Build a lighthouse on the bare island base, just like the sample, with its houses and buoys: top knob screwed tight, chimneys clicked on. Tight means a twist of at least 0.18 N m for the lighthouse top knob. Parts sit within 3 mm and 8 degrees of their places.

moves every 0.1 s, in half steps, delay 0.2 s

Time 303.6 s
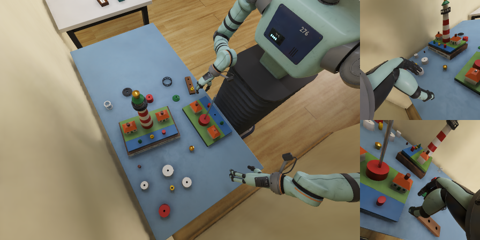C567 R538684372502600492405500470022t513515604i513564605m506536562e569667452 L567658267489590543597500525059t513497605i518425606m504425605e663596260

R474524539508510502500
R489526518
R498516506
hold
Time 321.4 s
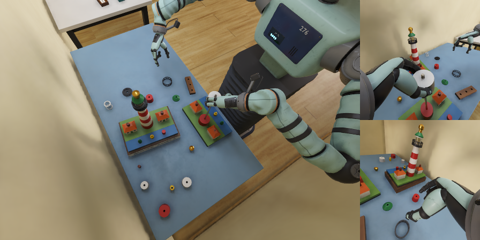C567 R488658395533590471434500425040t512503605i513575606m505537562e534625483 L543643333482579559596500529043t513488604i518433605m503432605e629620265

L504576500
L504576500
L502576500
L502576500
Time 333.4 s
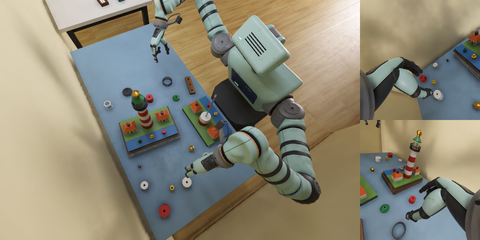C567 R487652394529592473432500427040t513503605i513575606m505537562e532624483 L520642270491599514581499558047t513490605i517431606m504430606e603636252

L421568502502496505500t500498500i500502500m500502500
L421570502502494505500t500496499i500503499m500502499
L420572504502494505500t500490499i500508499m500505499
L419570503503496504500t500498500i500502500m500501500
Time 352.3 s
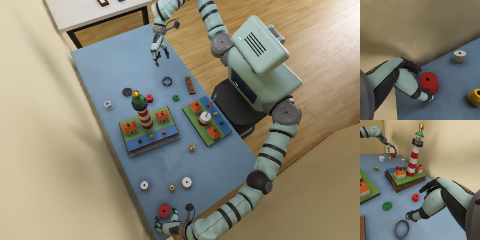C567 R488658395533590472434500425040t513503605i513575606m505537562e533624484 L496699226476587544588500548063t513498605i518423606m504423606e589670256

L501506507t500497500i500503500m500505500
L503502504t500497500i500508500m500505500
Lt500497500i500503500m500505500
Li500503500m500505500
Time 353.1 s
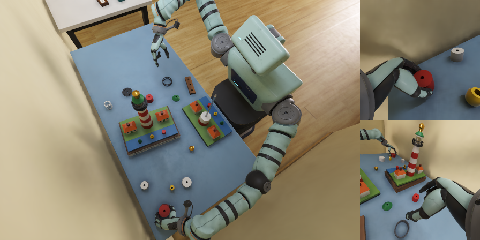C567 R488658395533590472434500425040t513503605i513575606m505537562e533624484 L495702228476587544588500548045t513489605i517431606m504432605e590672257

Lt500495499i500503499m500502499
Lt501482497i500509498m500507499
Lt502471493i500515496m500510498
L504492502t502471493i500517496m500510498
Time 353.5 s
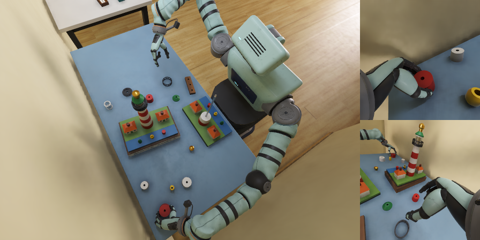C567 R488658395533590472434500425040t513503605i513575606m505537562e533624484 L495702228476587544588500548041t513488604i518435605m503434605e590672257

L504474502t502470492i499519495m500511497
L505452504
L510428516499502502500
L517410530499506502500i500519496
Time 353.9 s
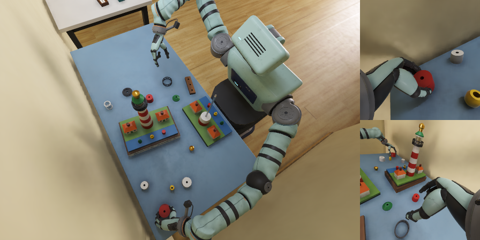C567 R488658395533590472434500425040t513503605i513575606m505537562e533624484 L495697228476587544588500548040t513487604i517436605m503435605e590670256

L526414552500514500500
L535426572501520498500
L540436579501522498500
L542438584502522501500
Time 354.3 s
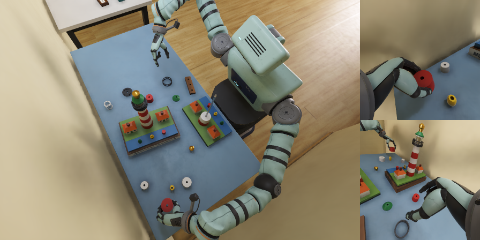C567 R488658395533590472434500425040t513503605i513575606m505537562e533624484 L499682237479587545591501542039t513487604i518436605m503435605e595666253

L542438584502522501500
L542440584503524499500e520474492
L541440586503524499500
L541440586503522499500
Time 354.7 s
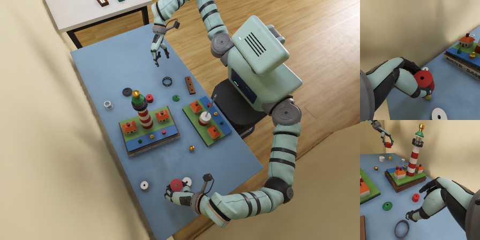C567 R488658395533590472434500425040t513503605i513575606m505537562e533625484 L508669255486587547596501527039t513487604i518436605m503435605e603663250

L542440584503522499500
L542438584503524499500
L542438584501524498500
L541438586501524498500
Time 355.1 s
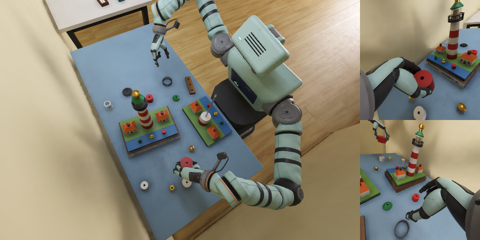C567 R488658395533590472434500425040t513503605i513575606m505537562e533625484 L518655276495587549600500509039t513487604i518436605m503435605e607655248

L541440586502522501500
L542440584502522501500
L542438584503524499500
L541438586503524499500
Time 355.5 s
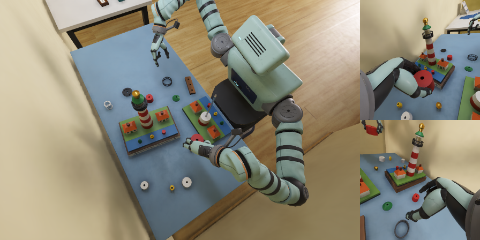C567 R488658395533590472434500425040t513503605i513575606m505537562e533625484 L526643295504587549600500492039t513487604i518436605m503435605e605647249

L541438586501522498500
L541442586501522498500
L539454581502520501500
L536468573502518501500
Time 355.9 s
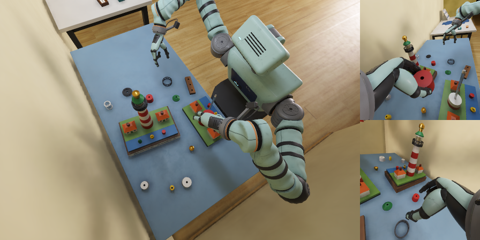C567 R488658395533590472434500425040t513503605i513575606m505537562e533625484 L535630314513587547597499476039t513487604i518436605m503435605e599638253

L526492552
L516512532502504501500
L507510512
L504500502
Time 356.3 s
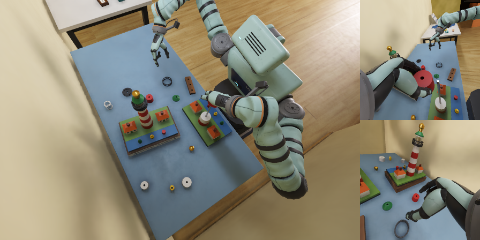C567 R488658395533590472434500425040t513503605i513575606m505537562e533625483 L540628326516587546595500468039t513487604i518436605m503435605e595636254

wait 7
L503498499
hold
hold
hold
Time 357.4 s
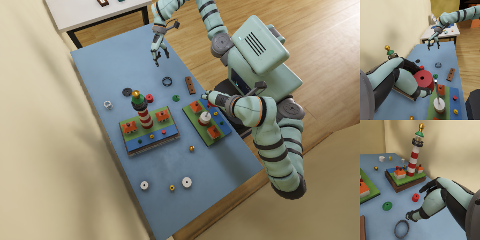C567 R488658395533590472434500425040t513503605i513575606m505537562e533625484 L540629326516587547595500467039t513487604i518436605m503435605e595636254

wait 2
L508498515
L514500531501502498500
L515500534
L514500531e483502507
L509502518
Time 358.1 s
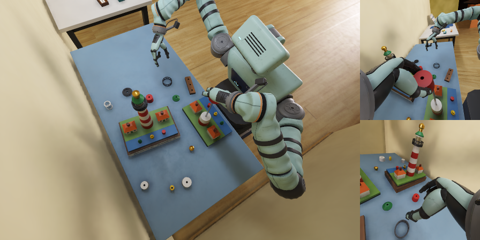C567 R488658395533590472434500425040t513503605i513575606m505537562e533625484 L542629330517587547594499467039t513487604i518436605m503435605e594635255

L505504504
L503508499
L503510499
hold
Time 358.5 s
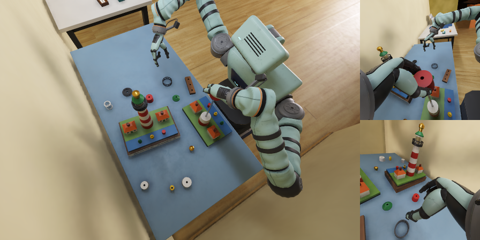C567 R487658395533590472434500425040t513503605i513575606m505537562e533625483 L543631334517587547594499467039t513487604i518436605m503435605e593636256

hold
hold
L504508502
L504518502
L503524499
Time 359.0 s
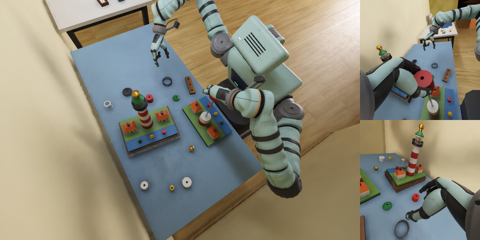C567 R488658395533590472434500425040t513503605i513575606m505537562e533625484 L543632334517587547594499467039t513487604i518436605m503435605e593637255

L503532499
L503550499
L503568499
L503576499
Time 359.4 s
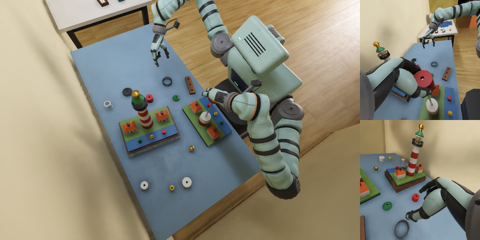C567 R487658395533590472434500425040t513503605i513575606m505537562e533625484 L543638334517586547594499467039t513487604i518436605m503435605e594641254

L504576500
L504576502t503470492m501511497e507566494
L502578501e508566497
L503578499e514560498
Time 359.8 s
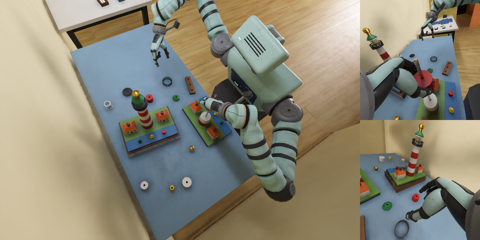C567 R488658395533590472434500425040t513503605i513575606m505537562e533625484 L543657334517586547594499467039t513487604i518436605m503435605e596655252

L503574499e516558499
L503560499e513550502
L503548499
L502532501
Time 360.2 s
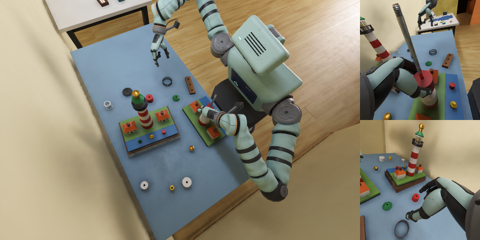C567 R488658395533590472434500425040t513503605i513575606m505537562e533625484 L543673334517586547594500467039t513487605i518436605m503435605e599665251

L504518502
L504508502
hold
hold
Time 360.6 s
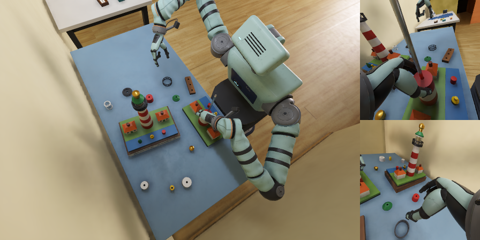C567 R488658395533590472434500425040t513503605i513575606m505537562e533625484 L543681334517586547594499467039t513487605i518436605m503435605e601671252

hold
L503500499t501484497i499510498m500506499
L503498499t499500500i499500500m500500501
Lt500501500i500499500m500499500
Lt500501500i500499500m500499500
Lt500501500i500498500m500498499
Lt500502500i500498500m500497500
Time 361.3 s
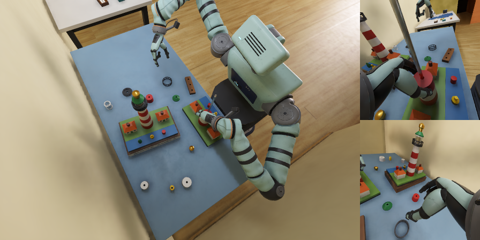C567 R487658395533590472434500425040t513503605i513575606m505537562e533625483 L543681334517587547594499467043t513489605i518434605m504433605e601671252

Lt500508500i500492500m500491500
L501496498t500510500i500490500m500490500
L497488488t500507500m500494500
L493480477
L490476464500498500500
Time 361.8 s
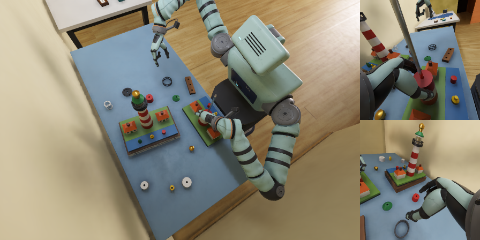C567 R488658395533590472434500425040t513503605i513575606m505537562e533625484 L543681334517587547594499467058t513496605i518427606m504425605e601671251

L487476452500494500500
L485486438500484500500
L484500422500474500500
L485508415500468500500
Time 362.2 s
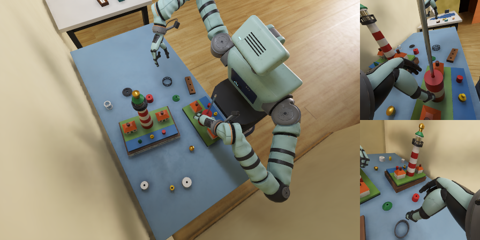C567 R488658395533590472434500425040t513503605i513575606m505537562e533625484 L540677326516586548595499469064t513499605i518423605m504423605e605668250

L486510414500466500500
L486512414499466502500e549502495
L485512415499464502500e541504497
L485512415498464499500
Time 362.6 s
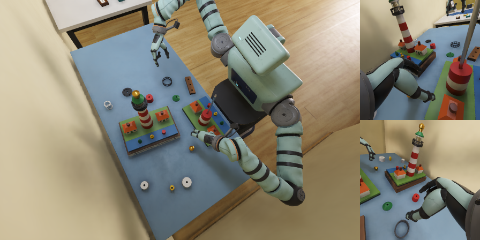C567 R488658395533590472434500425040t513503605i513575606m505537562e533625484 L536678305504586551600499494064t513499605i518423605m504423605e620666247

L485510415498464499500m500499500
L484510417497464501500
L484512417497464501500
L485512415499464502500
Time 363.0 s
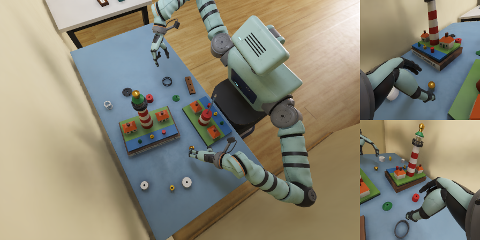C567 R488658395533590472434500425040t513503605i513575606m505537562e533625484 L532681288492586550598499518064t513499605i518423605m504423605e626665247

L485512415499464502500
L484512417498466499500
L483512419498466499500i500499500
L486520427497468501500
